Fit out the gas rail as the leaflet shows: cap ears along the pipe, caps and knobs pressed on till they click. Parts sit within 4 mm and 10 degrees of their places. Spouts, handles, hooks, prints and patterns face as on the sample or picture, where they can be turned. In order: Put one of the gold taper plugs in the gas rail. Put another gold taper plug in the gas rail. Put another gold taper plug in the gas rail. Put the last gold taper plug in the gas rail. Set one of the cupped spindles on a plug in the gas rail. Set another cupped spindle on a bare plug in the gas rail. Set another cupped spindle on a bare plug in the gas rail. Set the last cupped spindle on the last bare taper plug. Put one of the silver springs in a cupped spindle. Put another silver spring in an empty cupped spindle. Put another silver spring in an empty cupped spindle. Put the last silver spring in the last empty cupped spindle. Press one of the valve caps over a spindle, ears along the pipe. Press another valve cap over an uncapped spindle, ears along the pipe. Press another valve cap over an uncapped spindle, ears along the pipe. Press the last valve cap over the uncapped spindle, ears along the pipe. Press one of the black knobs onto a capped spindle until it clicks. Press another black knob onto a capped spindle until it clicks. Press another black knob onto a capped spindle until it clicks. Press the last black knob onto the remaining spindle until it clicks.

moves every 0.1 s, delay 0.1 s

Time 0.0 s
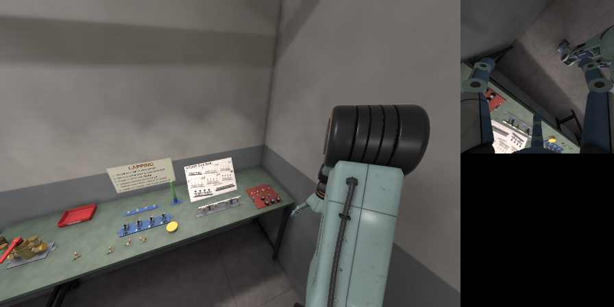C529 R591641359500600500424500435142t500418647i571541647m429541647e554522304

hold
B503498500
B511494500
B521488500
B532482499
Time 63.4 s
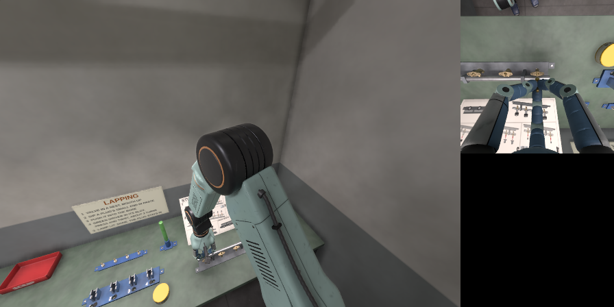C529 R475670340500600500401500515001t500492646i508504646m493504646e504532307

R500506500
R500505500
R500505500
R500506500
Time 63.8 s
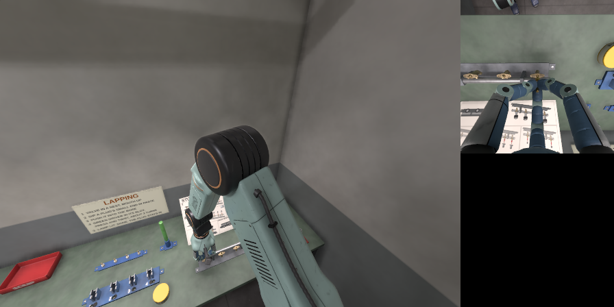C529 R475672340500600500401500515001t500492646i508504646m493504646e503533308

R500505500
R500504500
R501504500
R501504500
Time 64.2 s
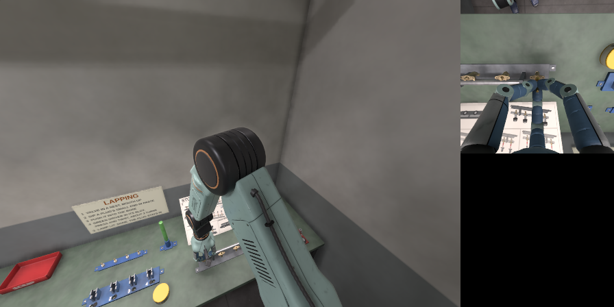C529 R475674340500600500401500515001t500492646i508504646m493504646e502535310

R500503500
hold
hold
Ri493497496
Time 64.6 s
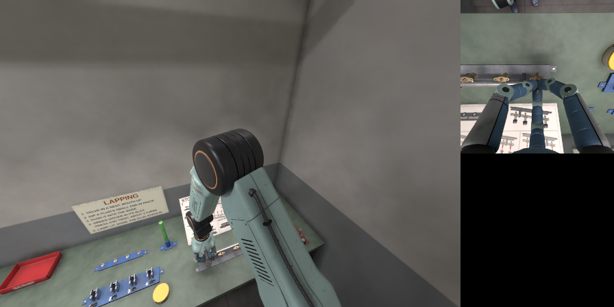C529 R475675340500600500401500515000t500492646i508504646m493504646e502535310

hold
Rt500504498i495497497m505497497
Rt500501499i499499499m501499499
Rt500499500i501500500m499501500
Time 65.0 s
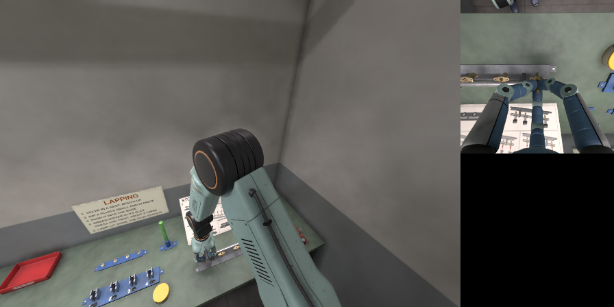C529 R475675340500600500401500515001t500492646i508504646m493504646e502535310

Rt500496500i503501500m497502500
Rt500496500i503502500m497502500
hold
Rt500498500m497501500
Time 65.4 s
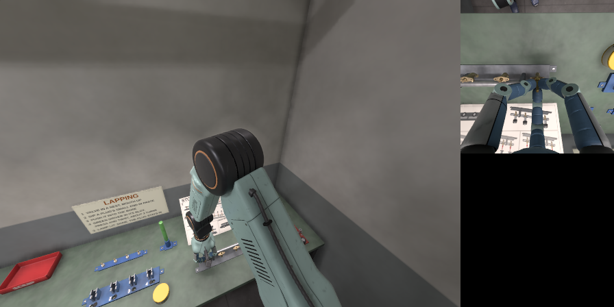C529 R475675340500600500401500515009t500487646i511506646m489506646e502535310

Rt500498500
R500498500t500498501i501501501
R500491500m499501501
R500484500
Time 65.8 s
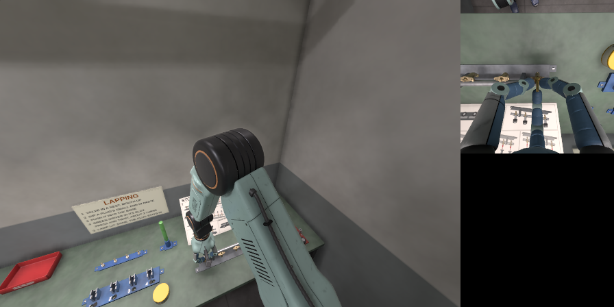C529 R475673340500600500401500515012t500485647i512507646m488507646e503534309

R500485500
R504489502
R516493510
R529495518
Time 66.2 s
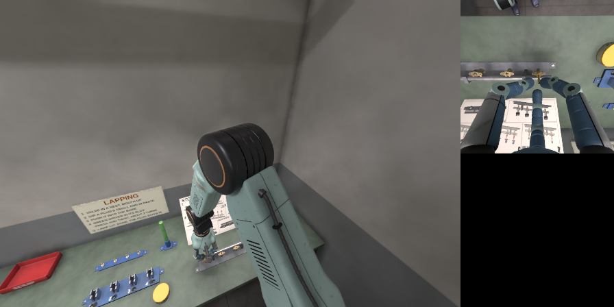C529 R478668341500600500401500515013t500485647i512507647m487508647e507531307

R538497524
R542499526
R544499527
R544499526
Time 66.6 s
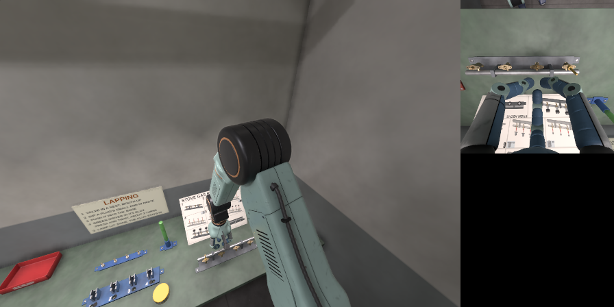C529 R498667354499600499401499515013t500485647i512507647m487508647e515530312

R544500527501499499500
R543501527
R543501527
R544500527
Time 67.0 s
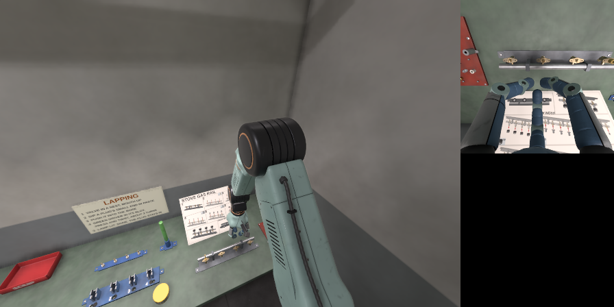C529 R515667365500600500401500514013t500485647i512507647m487508647e524532318

R544501527
R543502527
R543503527
R543503527
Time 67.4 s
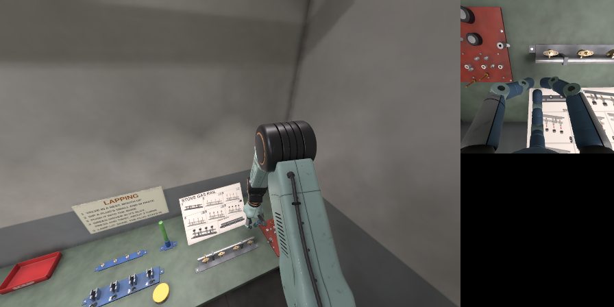C529 R534668377500600500401500514013t500485647i512507647m487508647e533536325

R543505526
R543507526
R542510526
R538513524
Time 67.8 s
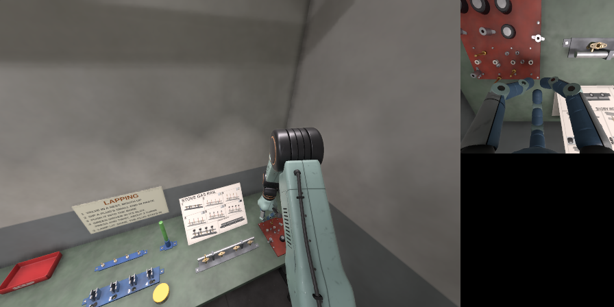C529 R552671388500600500401500514013t500485647i512507647m487508647e543542333

R530517518
R521519513
R510517507
R503512502
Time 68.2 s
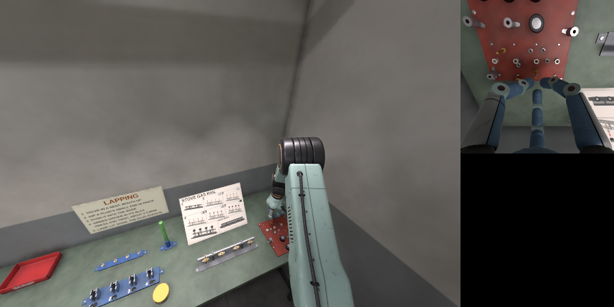C529 R562679394500600500401500514013t500485647i512507647m487508647e549551339

R500506500
hold
hold
R500500500
R500505500
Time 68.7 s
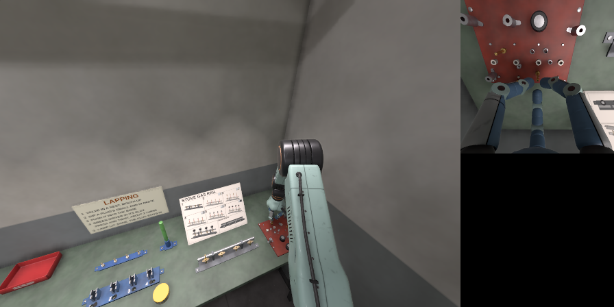C529 R562680395500600500401500514013t500485647i512507647m487508647e549551339

R500510500
R500514500
R500515500
R500513500
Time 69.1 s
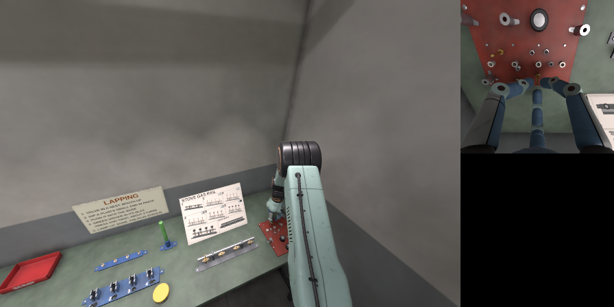C529 R562685394500600500401500514013t500485647i512507647m487508647e549555342

R500509500
hold
hold
R500500500
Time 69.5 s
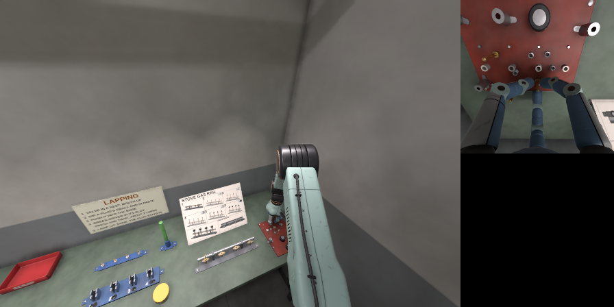C529 R562688394500600500401500514013t500485647i512507647m487508647e549557343

hold
Rt500506500i495498500m505497500
hold
Rt500506500i495497500m505497500
Rt500506500i495497500m505497500
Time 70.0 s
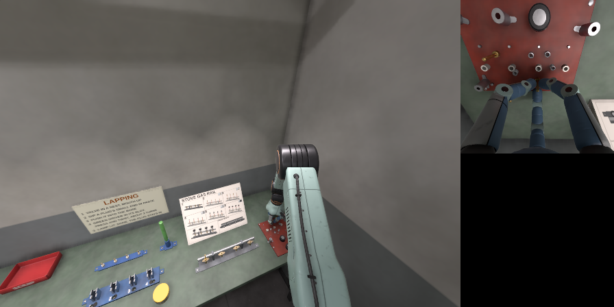C529 R562688395500600500401500514003t500491647i508505647m491505647e549557343

Rt500504500i497498500m505497500
R499500500t500504498i495497497m505497497
R499499500t500506495i491494493m509495493
R500491500t500507495i490494493m509495493
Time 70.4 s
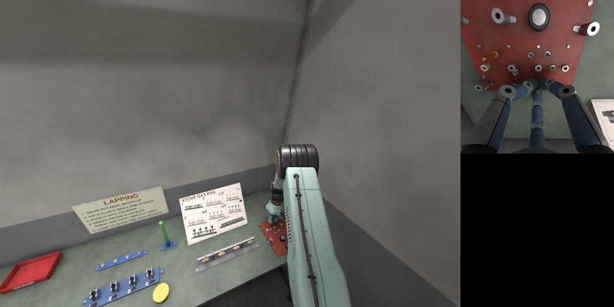C529 R562688394500600500401500514001t500492647i507504647m493504647e549556343

R499481499i491495494
R491469494i492496495m508495495
R481463487t500506497
R470467480
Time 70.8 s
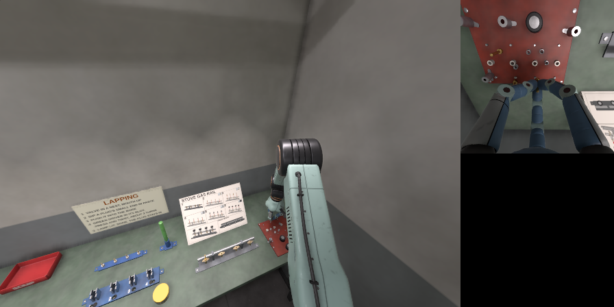C529 R558676392500600501401500514000t500492646i507504646m493504647e546547336

R463476475
R458484472
R457489471499500501500
R456493471
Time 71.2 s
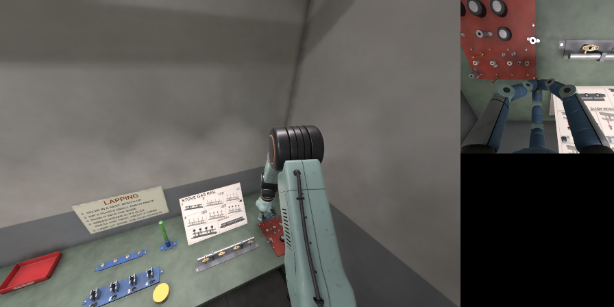C529 R541668380500600501401500514000t500492646i507504646m493504647e536536326

R456495471
R456497470
R456498471
R455499470
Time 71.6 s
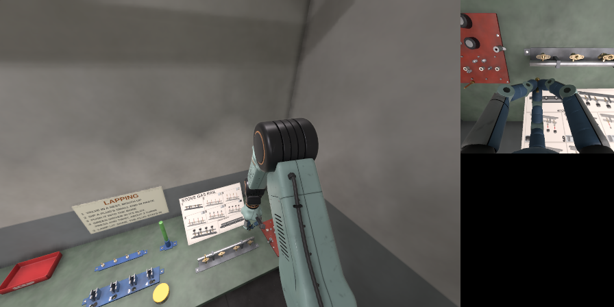C529 R519666365500600501401500514000t500492646i507504646m493504647e527531318

R455500470
R456500471
R458501472
R463502475
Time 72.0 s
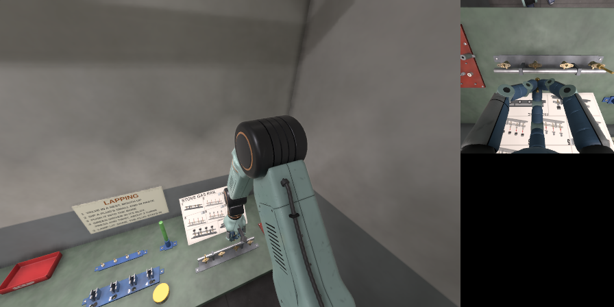C529 R502666353500600500401500514000t500492646i507504646m493504647e518529312

R469503480
R479504487
R489505493
R496503497
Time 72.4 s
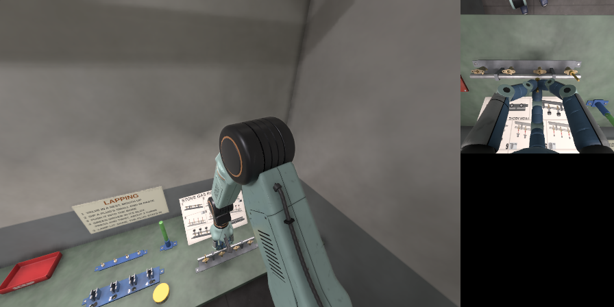C529 R493668347500600500401500514000t500492646i507504646m493504647e513529310

hold
hold
R500501500
R501504500500501500500
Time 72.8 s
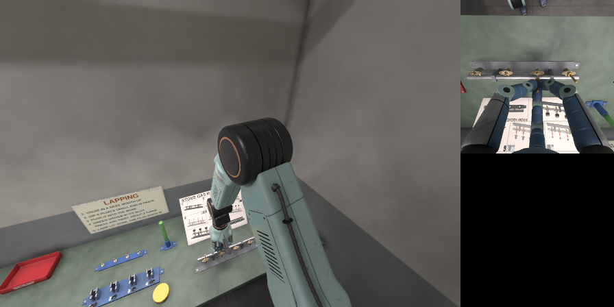C529 R493669347500600500401500514000t500492646i507504646m493504647e513530310

R501505500
R500505500
R500506500
R500506500
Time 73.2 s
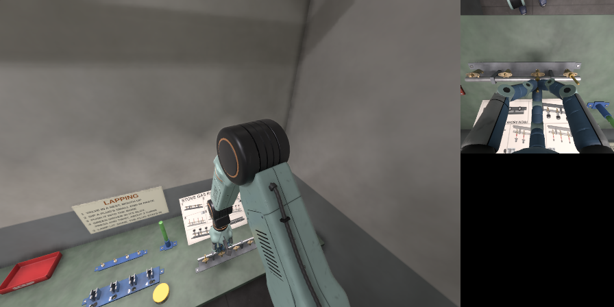C529 R493671347500600500401500515000t500492646i507504646m493504647e512531311

R500505500
R500505500
R500505500
R500504500
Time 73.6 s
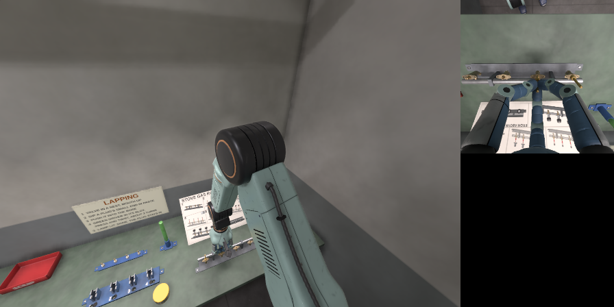C529 R493673347500600500401500515000t500492646i507504646m493504647e511532313

R500504500
R500504500i493495495m508496495
R500503500
hold
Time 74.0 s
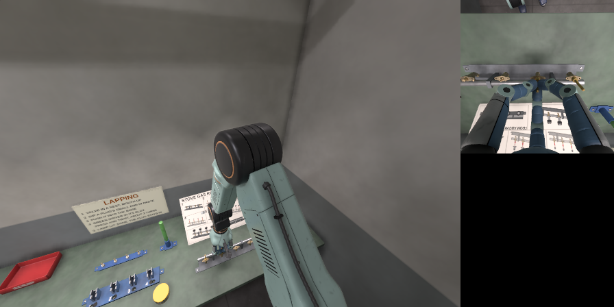C529 R493675347500600500401500515000t500492646i508504646m493504646e511533314

R500501500
hold
hold
Rt500503498i496498498m504498498
Rt500499500i499500500m501500500
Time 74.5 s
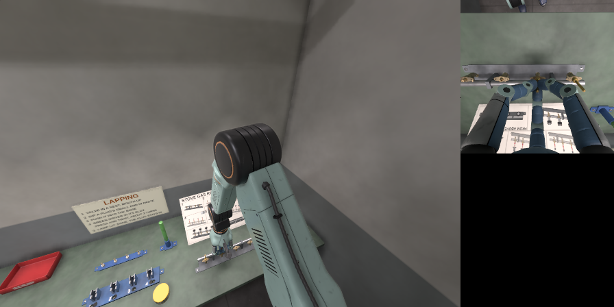C529 R493675347500600500401500515000t500492646i508504646m493504646e511534314

Rt500498500i502501500m498501500
Rt500496500i504502500m496502500
Rt500494500i505503500m495503500
Rt500495500
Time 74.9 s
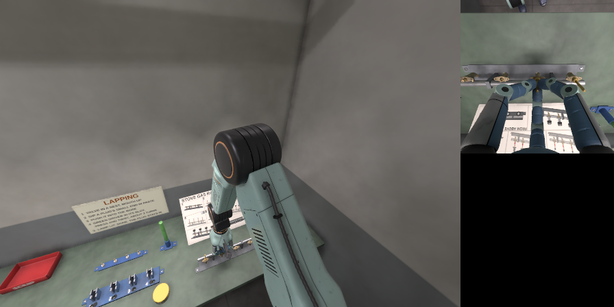C529 R493675347500600500401500515008t500488647i511506646m490506646e511534314

Ri502501500
hold
R500494500
R500485500
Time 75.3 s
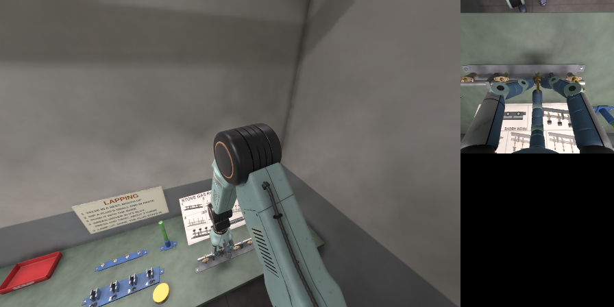C529 R493674346500600500401500515014t500485647i513507646m487508647e511533313

R510481504
R527485512
R541491519
R547496522
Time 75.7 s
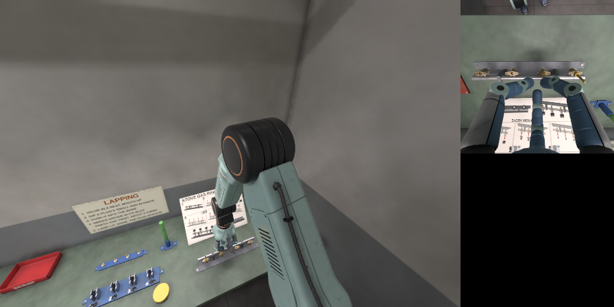C529 R500668350499600500401499515014t500485647i513507646m487508647e518529312

R549498523
R550499523
R550500522
R550501522
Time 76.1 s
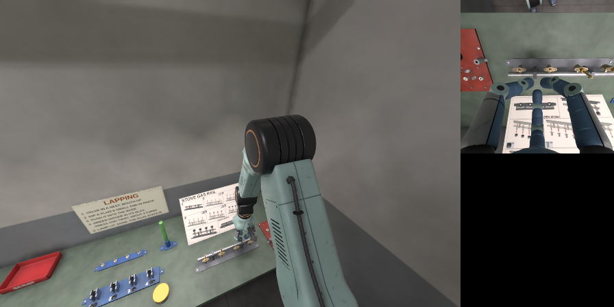C529 R525667362499600500401499515014t500485647i513507646m487508647e529530317

R549501522
R549501523
R550502523
R549503523
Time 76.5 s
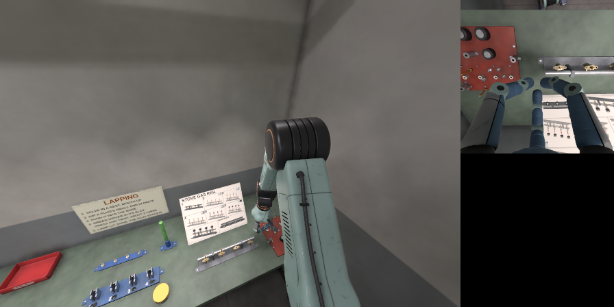C529 R546668372499600500401499515014t500485647i513507646m487508647e539533323

R549504523500499499500
R549505523
R549507522
R548511521
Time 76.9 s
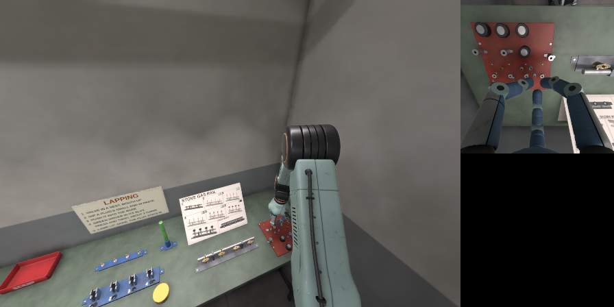C529 R565669381499600499401499514014t500485647i513507646m487508647e551540330

R542515519
R533519516
R521520510
R509517504
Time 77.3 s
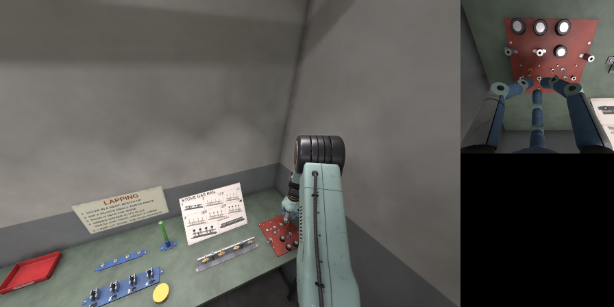C529 R582676388499600499401499514014t500485647i513507646m487508647e560550336

R502511501
R500504500
hold
hold
